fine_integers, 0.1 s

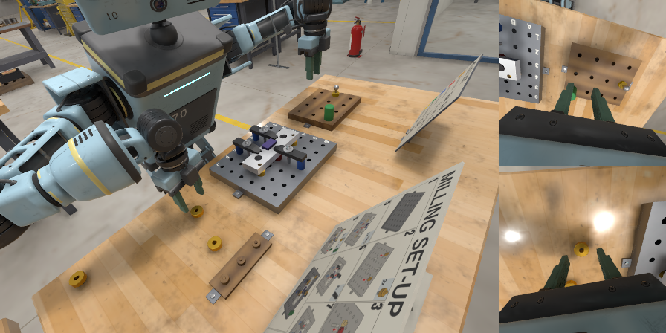R 372 -210 58, 0 1 -100, -19 98 1, 52. L 379 343 168, -1 0 -100, -2 100 0, 34. Base. Camera 812 -376 508, -58 49 -65, 73 66 -15
37162,-20992,5848,2932,-31265,-172,5174,37863,34280,16786,243,-31277,-11,3408,0,0,0

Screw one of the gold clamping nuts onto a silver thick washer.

37232,-21200,4548,2908,-31290,-124,5174,37869,34311,16783,243,-31276,-15,3408,0,0,0
